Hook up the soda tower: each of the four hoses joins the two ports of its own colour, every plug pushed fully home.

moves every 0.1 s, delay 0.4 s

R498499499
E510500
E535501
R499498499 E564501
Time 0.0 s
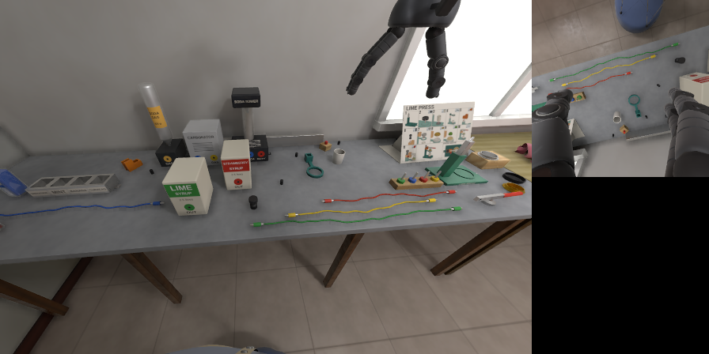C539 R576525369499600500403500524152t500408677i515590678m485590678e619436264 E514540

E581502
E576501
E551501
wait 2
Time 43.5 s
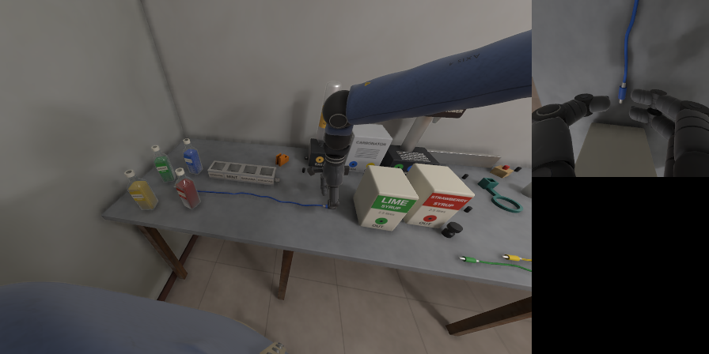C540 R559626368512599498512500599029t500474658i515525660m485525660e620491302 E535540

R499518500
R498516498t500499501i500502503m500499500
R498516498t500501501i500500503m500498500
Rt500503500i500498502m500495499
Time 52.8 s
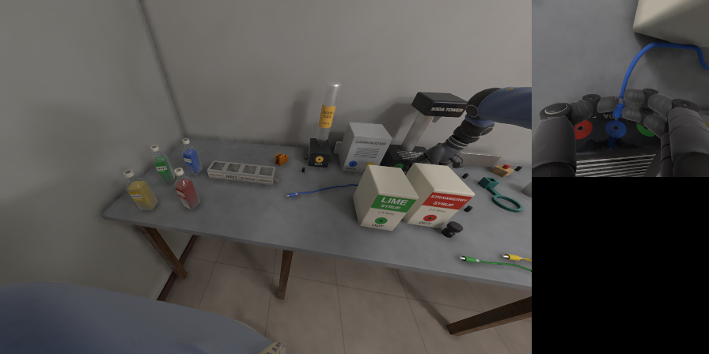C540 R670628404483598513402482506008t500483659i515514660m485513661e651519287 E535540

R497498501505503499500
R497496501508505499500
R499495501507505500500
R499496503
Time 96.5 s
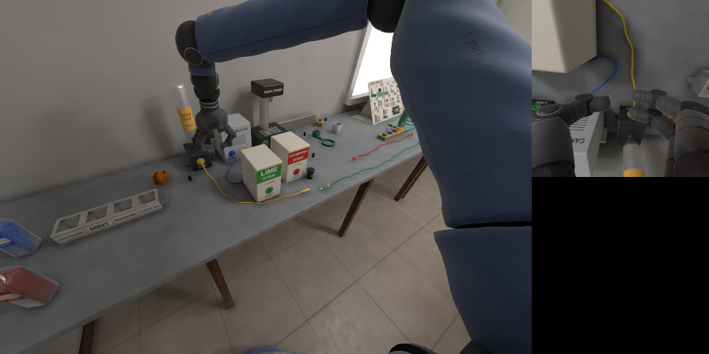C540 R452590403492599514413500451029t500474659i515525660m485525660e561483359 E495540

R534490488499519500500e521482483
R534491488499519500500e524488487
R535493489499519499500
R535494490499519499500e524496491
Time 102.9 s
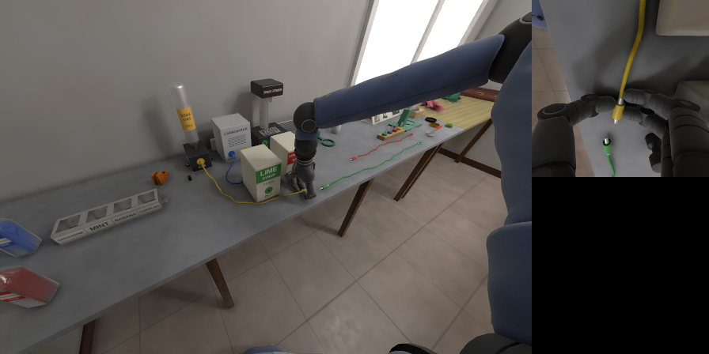C540 R539639390509599508458496591008t500483657i515513658m485513660e622505351 E495540

hold
R499498499i500495498
R500493498
R500485496t500506497i500496498m500492496
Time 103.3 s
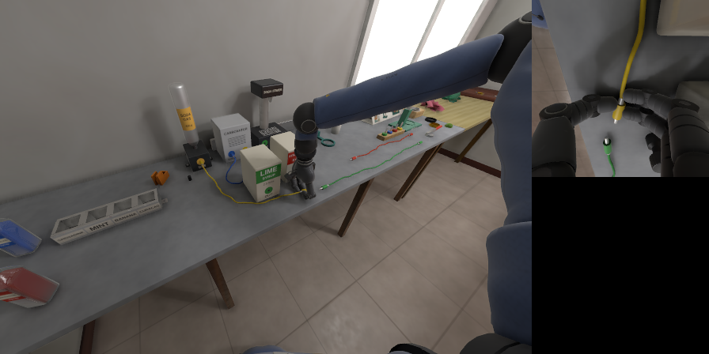C540 R539639390509599508458496591006t500484657i515512658m485513660e622505351 E495540

R499470494500498500500t500505498i500497499m500494497e505484490
R497458491500497499500t500504498i500498499e504476487
R494448490500495499500e503471484
R492445489500494500500e503471482
R491443490500493500500t500506497i500497498e503470481
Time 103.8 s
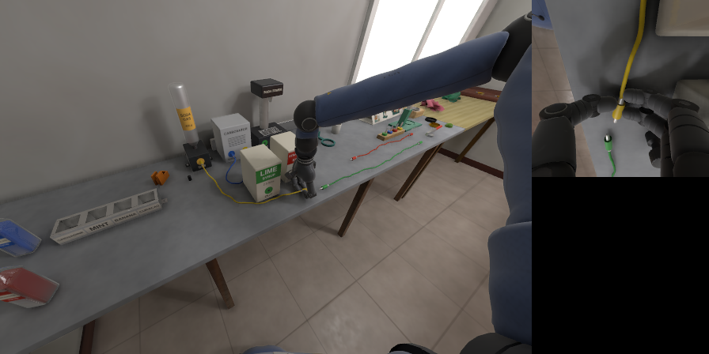C540 R539637389509599508458496591007t500484658i515513659m485513661e623503350 E495540

R489444490499492500500m500493497e500471482
R484445490499492499500e495472485
R478447491499492499500e488470487
R468454494500491500500e474460486
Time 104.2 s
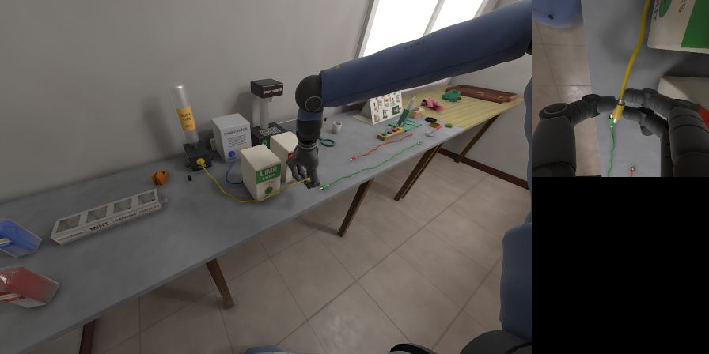C540 R537617385508599510452495587007t500483658i515513660m485513661e624491343 E495540

R459461497500490500500e465461490
R451471500500487500500e461474501
R447480503499484500500e461487509
R445490505500483500500e459493514
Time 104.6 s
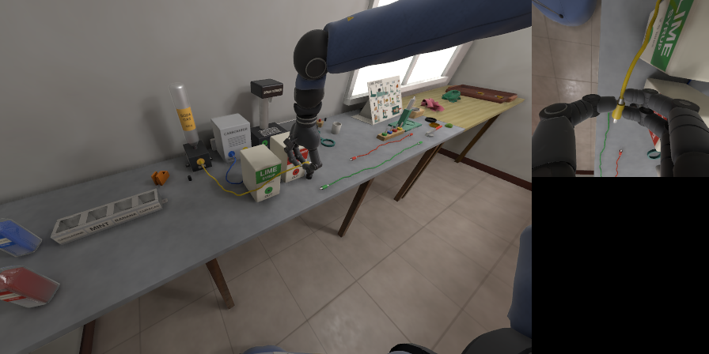C540 R533596382508599511443496582007t500484658i515514660m485513661e622478336 E495540

R444495506500483500500e458497515
R444499507500482501500e458499516
R443501507500482501500e458501515
R444503507501483501500e457503515
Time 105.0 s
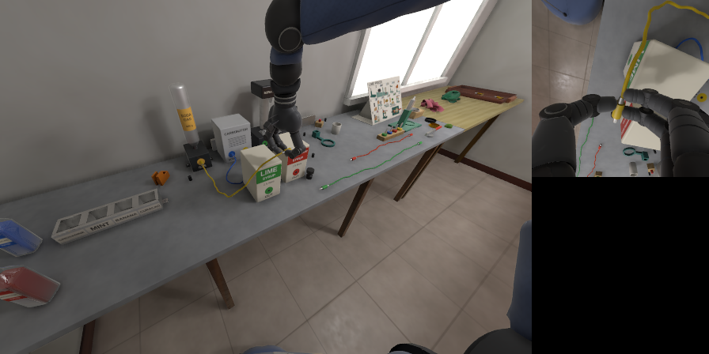C540 R515582382506599512430496571007t500484658i515514660m485513661e605465336 E495540

R444505508501483501500e457506514
R445505510501483501500e460513517
R446506513500482501500
R449508519500482502500
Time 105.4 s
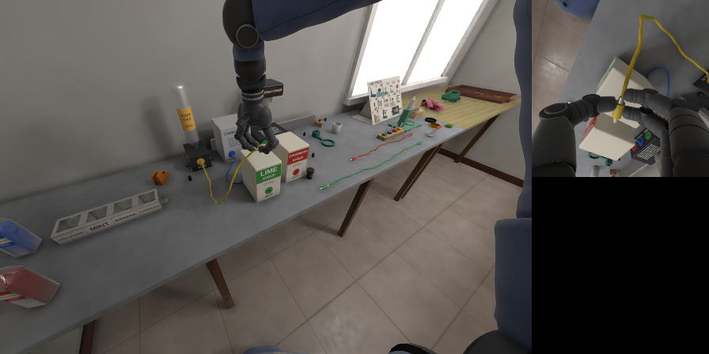C540 R489581385503599512412497548007t500484658i515514660m485513661e586463341 E495540

R452509525501483502500
R462512533501482502500e467515512
R473514541501481502500e474516512
R491516546501481502500e487518512
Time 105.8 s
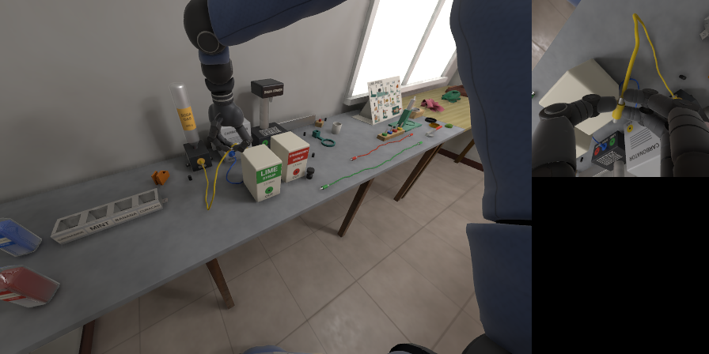C540 R466583390499599512403496524007t500484658i515514660m485513661e567466348 E495540

R505517548501482502500e497518512
R515519547501482502500
R519521545501481502500
R524527541501482501500
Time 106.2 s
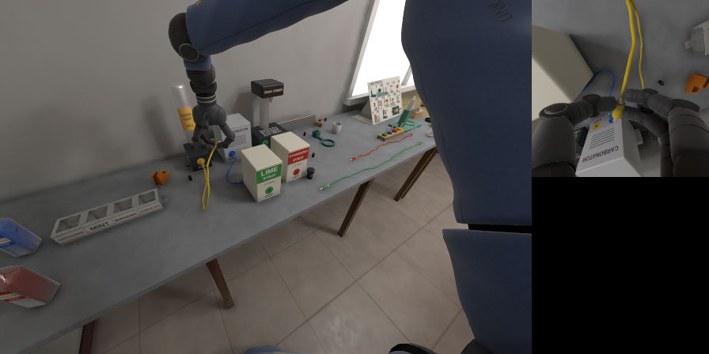C540 R449589404494599511400495498007t500484658i515514660m485513661e552472352 E495540

R527531537501483501500e507522513
R530534532501485501500e511524514
R532536526501486500500e517530516
R534539522501487500500e523539519
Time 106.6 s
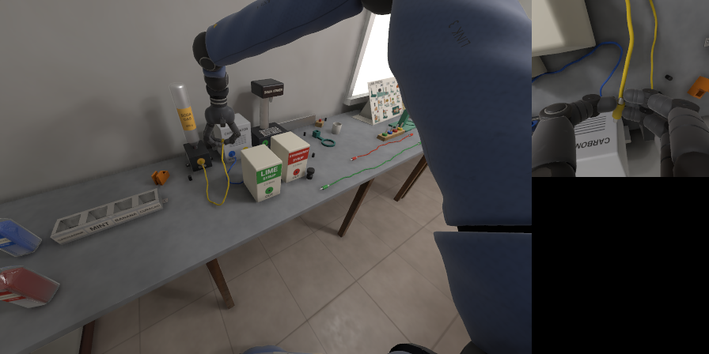C540 R453597423489599508405492471007t500484658i515514660m485513661e552479357 E495540

R533540520500488500500e521540518
R526533519500492500500e516538516
R517524516501495500500e508530512
R508514512e500521508
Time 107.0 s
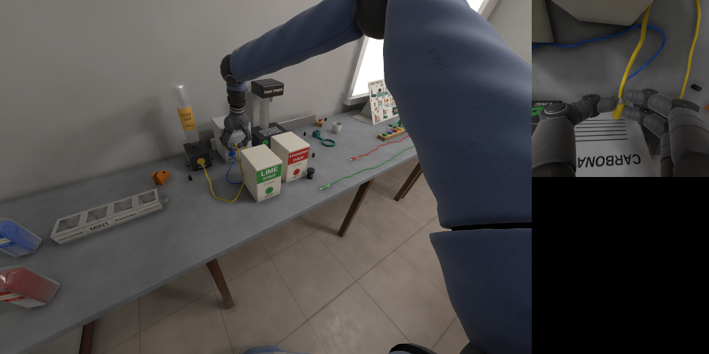C540 R465611437487599506414491450007t500484658i515514660m485513661e557489362 E495540

R501506509
R498500505
hold
R500499500
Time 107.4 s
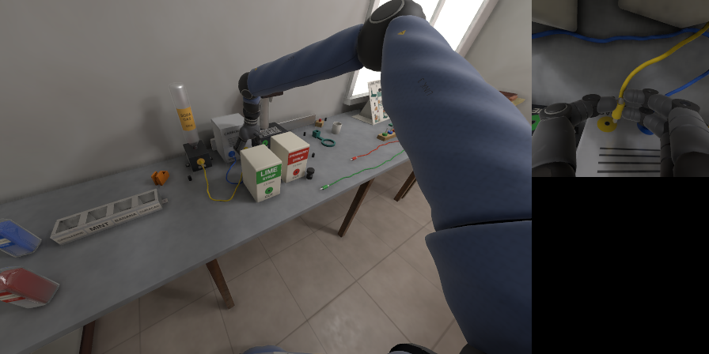C540 R476625445486599503421491439007t500484658i515514660m485513661e564503368 E495540

hold
hold
R499498500500498500500
R498497501500497500500
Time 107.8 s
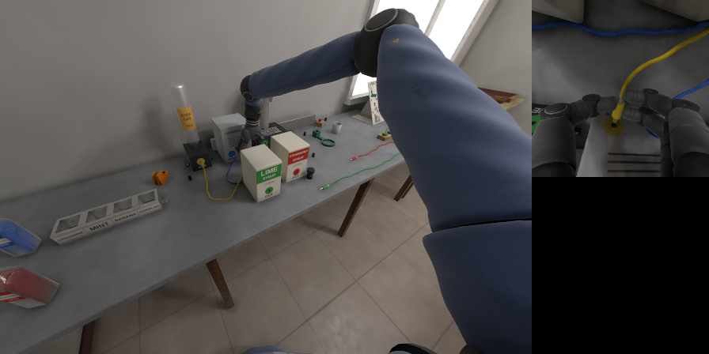C540 R477628448486599504422491438007t500484658i515514660m485513661e563505369 E495540

R498498502
R497498502
R497499502
R497498502
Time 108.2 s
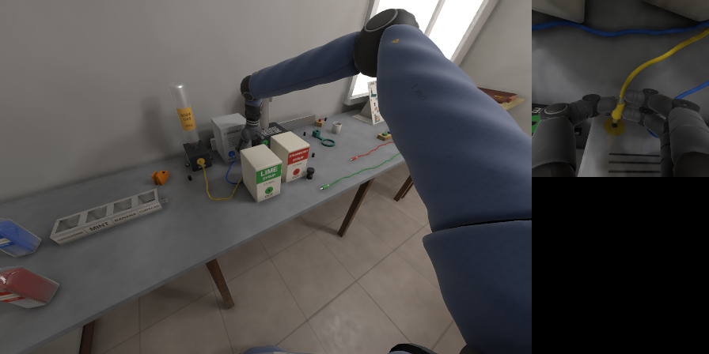C540 R477628449486599504422491438007t500484658i515514660m485513661e563505369 E495540

R497499502
R497498502
R498499501
hold
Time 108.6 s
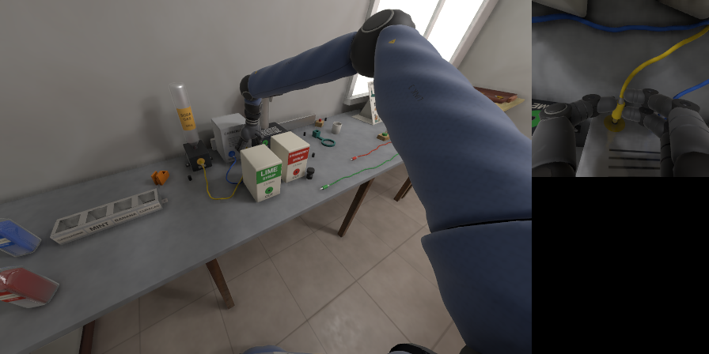C540 R476628450485599504423491437007t500484658i515514660m485513661e562505369 E495540

hold
hold
Rt500509495i500493497m500490495
Rt500514492i500489495m500486493
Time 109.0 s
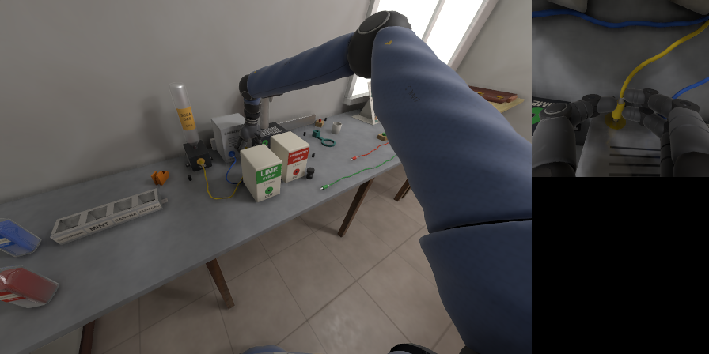C540 R476628451485599504423491437007t500484658i515514660m485513661e560506369 E495540

Rt500516491i500488494m500485492
R498499501
R494499508i500488494m500485492
R490499514
R491498512501499500500m500484492
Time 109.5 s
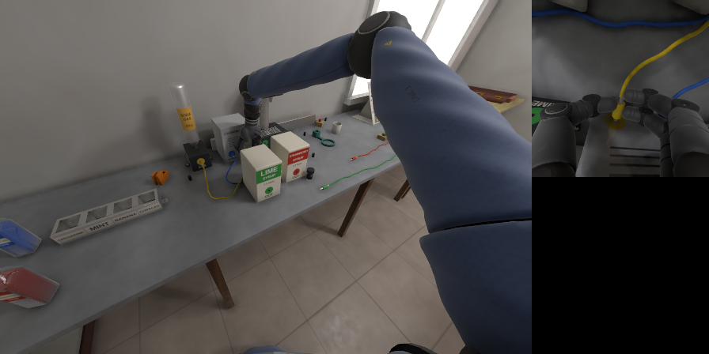C540 R476628451485599504423491436006t500484658i515513659m485513661e560506370 E495540

hold
R496499507501500500500
hold
hold
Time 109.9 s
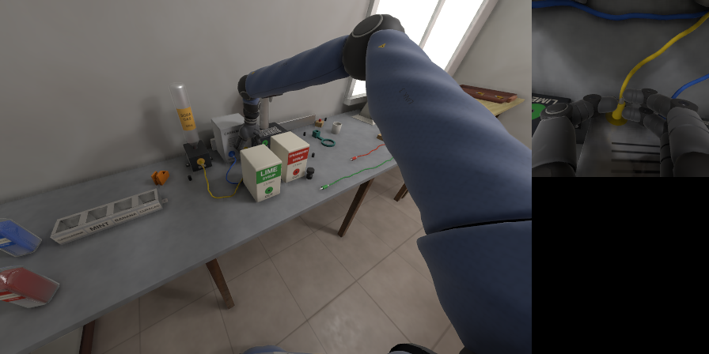C540 R474628454486599503423491437005t500485658i515513660m485513661e557508370 E495540

R497499503t500513492i500490494m500486493
R499499500t500504496i500498497m500496496
Rt500493500i500509500m500508499
R499499500t500489502i500512501m500512500
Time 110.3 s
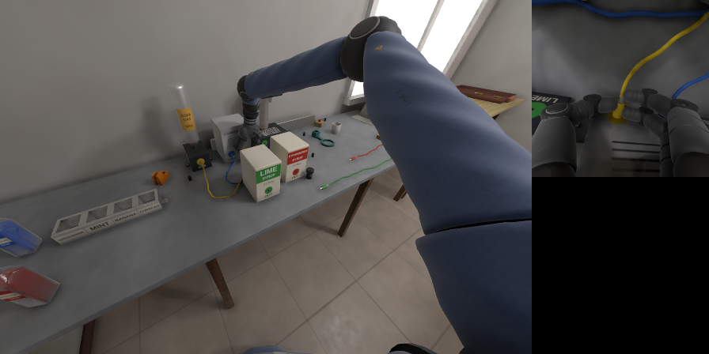C540 R474628455485599504423491436005t500485658i515513660m485513661e556508371 E495540

Rt500488503i500512501m500513500
Rt500492501i500507501m500507501
Rt500498499i500502500m500502500
hold
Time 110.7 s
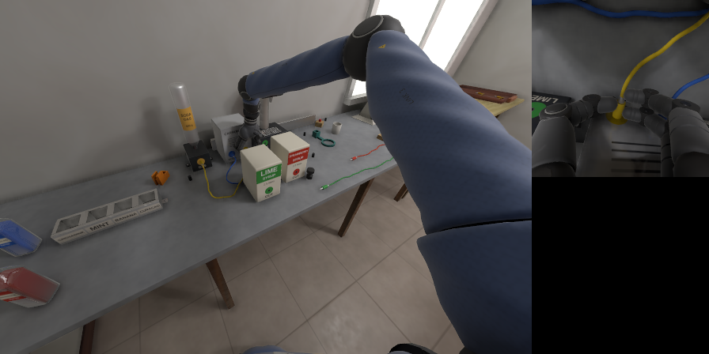C540 R474628454485599505423492436009t500483657i515515659m485514660e558507370 E495540

hold
hold
R504497497t500501500i500499500
R509494493
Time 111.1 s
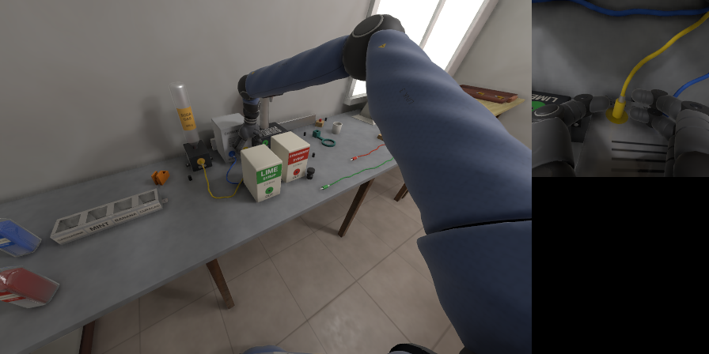C540 R474628454485599505423492436031t500472659i515526660m485526660e558507370 E495540

R517486487
R522478482500499500500
R523465480500495499500e523473488
R519455479500491499500e517466484
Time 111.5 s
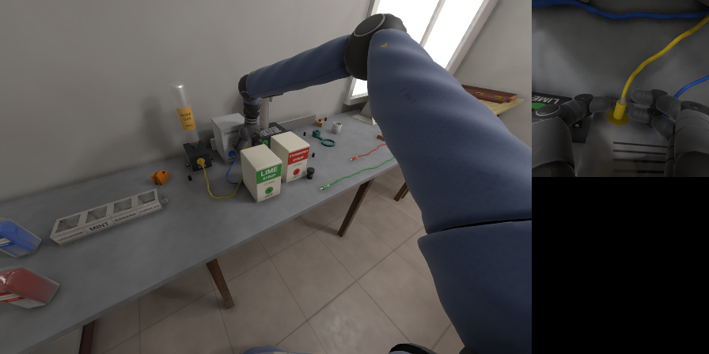C540 R476628453485599505423492436029t500474658i515525660m485525660e559507370 E495540

R511447481500486499500e508463482
R505445483500483498500e502466482
R501443486500481498500e499475487
R498443488500480498500
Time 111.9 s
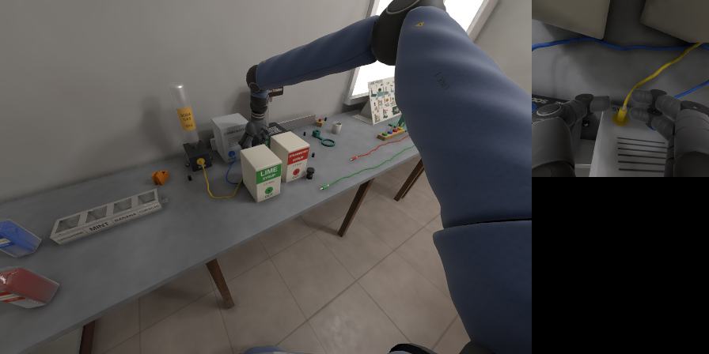C540 R484617446485599505427493433028t500474658i515525660m485525660e569499366 E495540

R496443490501480499500
R494443489501481499500
R494443489501484499500
R493445490501487499500
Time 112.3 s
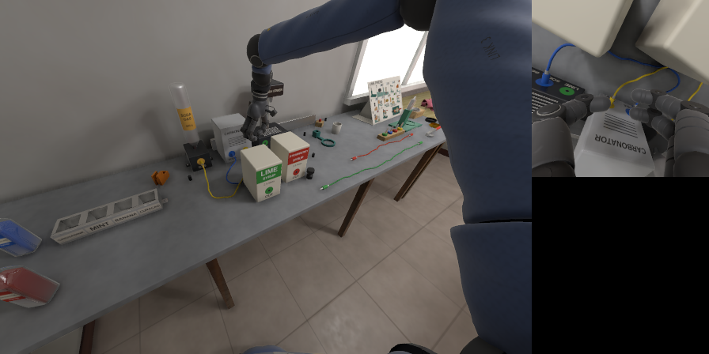C540 R487594440486599503445495417028t500474658i515525660m485525660e574484358 E495540

R494455492500492499500
R496469494500496499500e485485489
R498484497
R499494498
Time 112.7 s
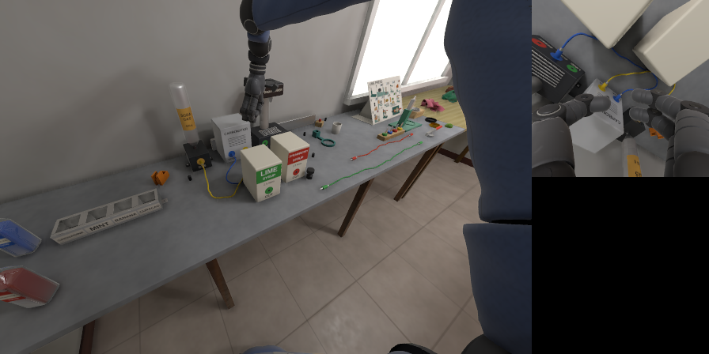C540 R485574436486599501466497406028t500474658i515525660m485525660e571470350 E495540

hold
R499499499
hold
B503494500
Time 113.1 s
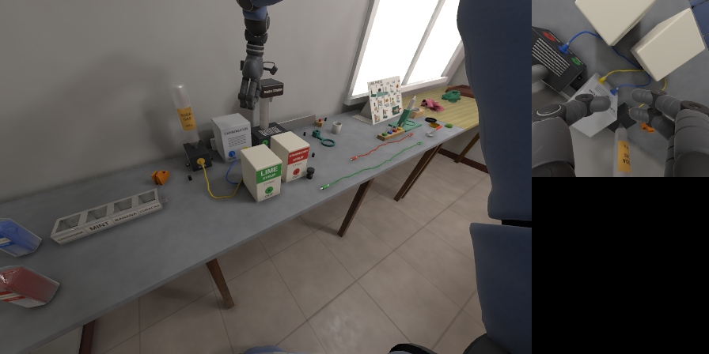C540 R484560434487599501474498404028t500474658i515525660m485525660e567462344 E495540

B508484499
B513473498
B518463498
B523454497
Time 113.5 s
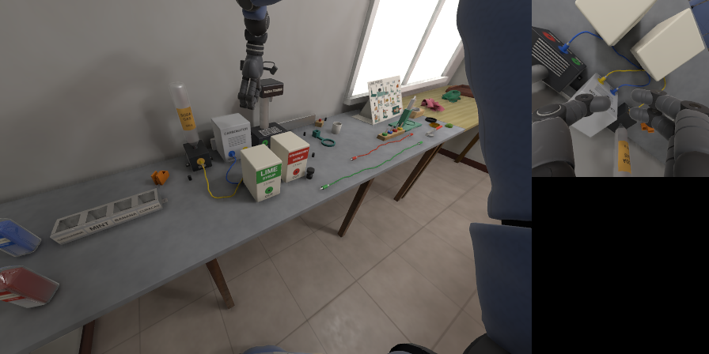C540 R484560434487599501474497404028t500474658i515525660m485525660e566462344 E495540

B526448497
B527445497
B527445497
B526447496
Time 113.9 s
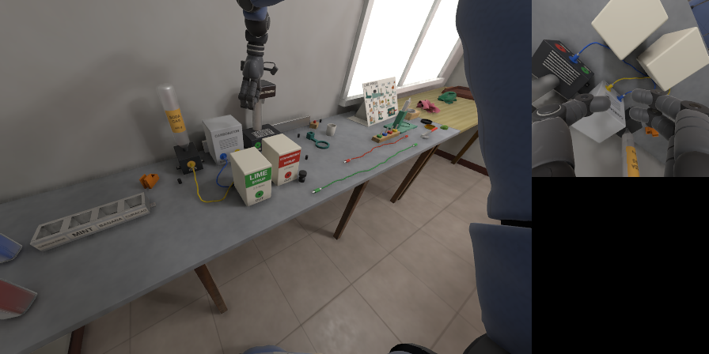C540 R485560435487599501474498404028t500474658i515525660m485525660e567462345 E495540

B524451496
B521457497
B517466498
B511477499
